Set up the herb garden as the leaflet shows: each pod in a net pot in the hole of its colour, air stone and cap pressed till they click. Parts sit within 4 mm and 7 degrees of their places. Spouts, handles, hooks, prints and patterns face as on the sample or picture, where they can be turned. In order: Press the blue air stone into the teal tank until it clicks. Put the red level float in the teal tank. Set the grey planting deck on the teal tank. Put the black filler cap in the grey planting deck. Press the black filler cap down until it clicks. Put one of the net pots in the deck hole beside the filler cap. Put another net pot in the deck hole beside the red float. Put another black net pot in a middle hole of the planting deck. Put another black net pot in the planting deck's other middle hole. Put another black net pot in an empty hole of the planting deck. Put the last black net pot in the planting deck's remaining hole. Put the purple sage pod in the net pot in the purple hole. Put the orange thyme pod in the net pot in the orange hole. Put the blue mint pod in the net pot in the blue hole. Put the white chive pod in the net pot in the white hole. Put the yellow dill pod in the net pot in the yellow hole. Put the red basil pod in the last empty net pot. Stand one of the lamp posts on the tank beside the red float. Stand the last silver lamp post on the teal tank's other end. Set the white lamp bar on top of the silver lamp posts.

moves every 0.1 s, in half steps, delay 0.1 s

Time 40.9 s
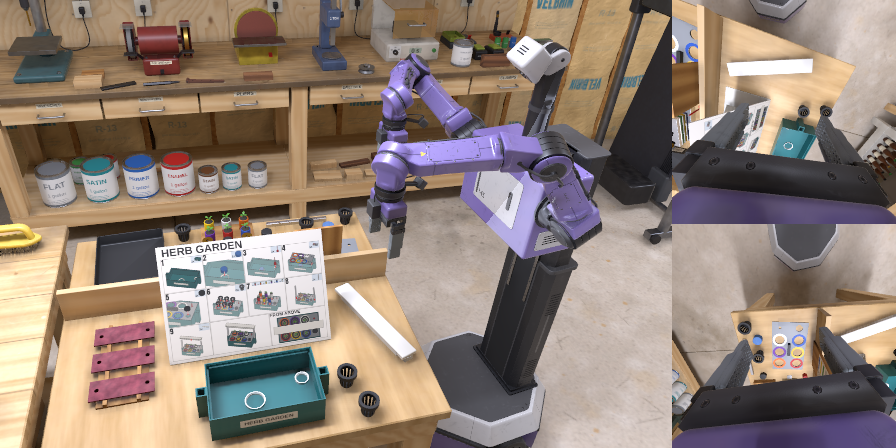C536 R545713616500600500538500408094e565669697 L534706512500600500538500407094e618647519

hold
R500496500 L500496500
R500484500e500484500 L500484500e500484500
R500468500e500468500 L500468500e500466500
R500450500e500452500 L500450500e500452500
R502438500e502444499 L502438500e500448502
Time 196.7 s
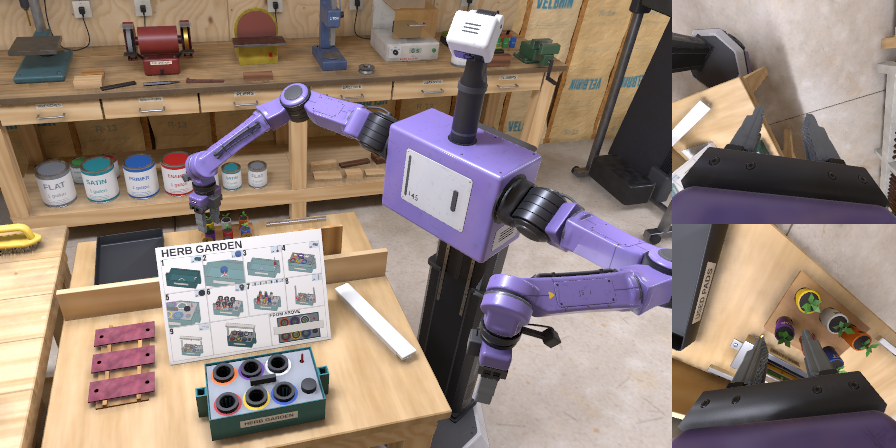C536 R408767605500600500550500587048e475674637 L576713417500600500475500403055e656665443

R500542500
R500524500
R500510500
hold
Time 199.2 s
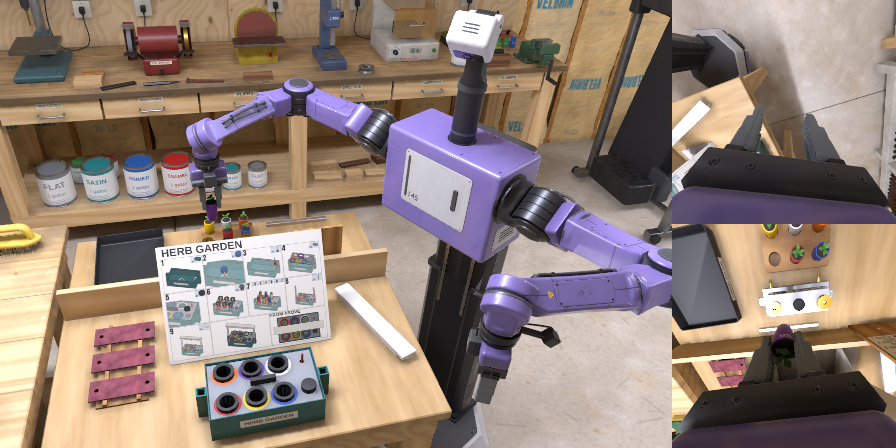C536 R419727576499600500594501533030e475670638 L576713417500600500475500403055e656665443

R539416399500568500500
R539418399500570500500e482424437
R539424397499570498500e486422428
R543438390499574498500e490424419
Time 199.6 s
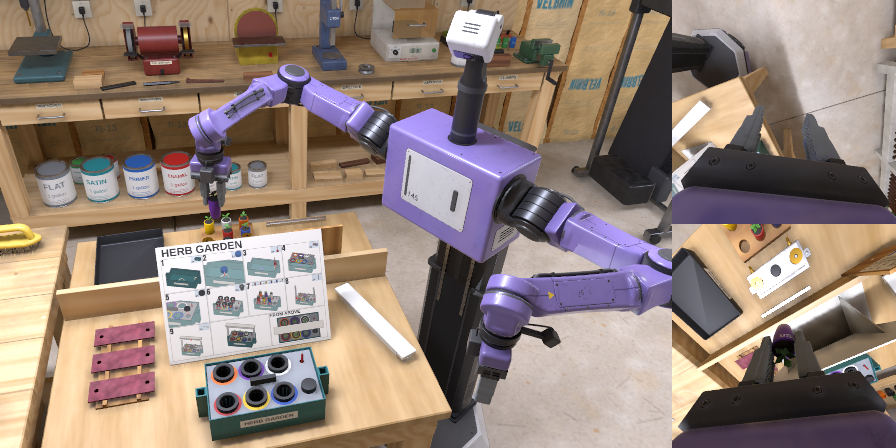C536 R425712558499600500600501491030e472657628 L576713417500600500475500403055e656665443

R544454385499578498500
R546476379500580500500
R547496377500580500500
R545520378498580501500e503456392
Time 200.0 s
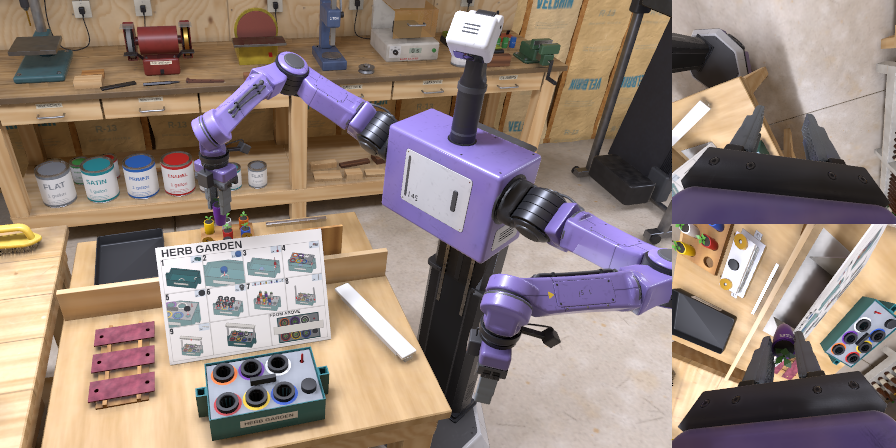C536 R433703538500600501585501447030e470643612 L576713417500600500475500403055e656665443

R544538380498578501500e503474392
R543554386497574499500
R541564391497570499500
R539570392498568501500
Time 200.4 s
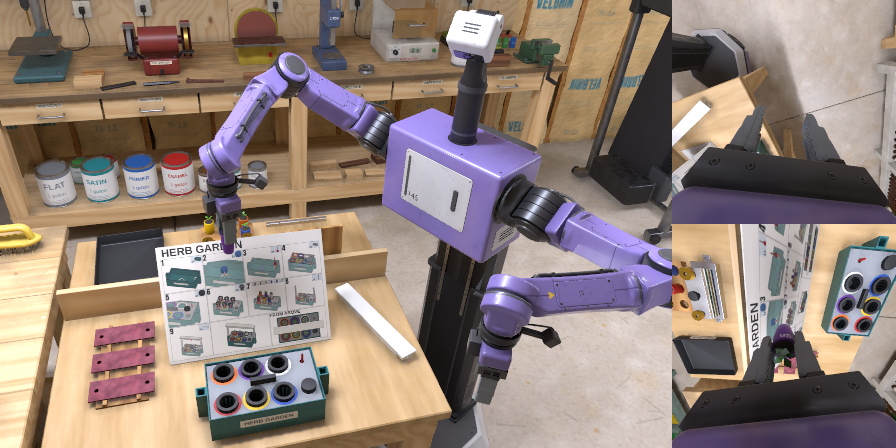C536 R442710514500600501546501411030e471636592 L576713417500600500475500403055e656665443

R540572394498568501500
R539572392498568501500e520526387
R539572392498568501500e524538389
R539572392498568501500
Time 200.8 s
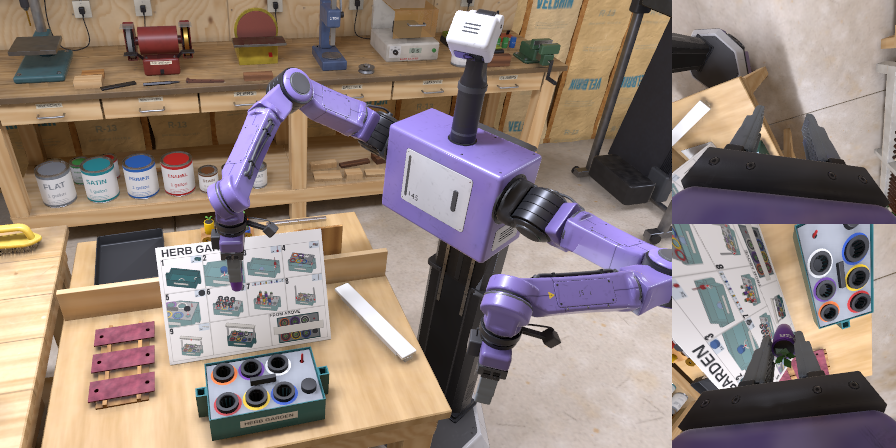C536 R450722494500600501505501400030e475638571 L576713417500600500475500403055e656665443

R538572395498566501500
R538574398498564501500
R534574407498560501500
R525568432498544501500
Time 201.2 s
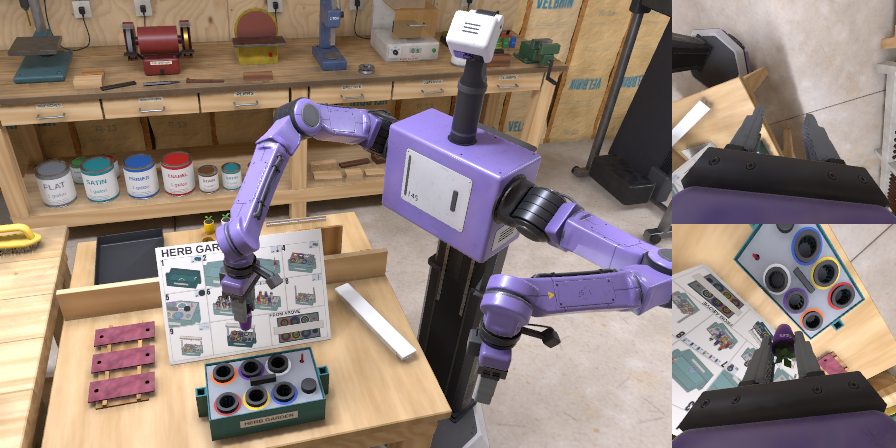C536 R457735476501600501465501406030e481647551 L576713417500600500475500403055e656665443

R511558462498524501500
R501538486496510502500
R498520496
hold
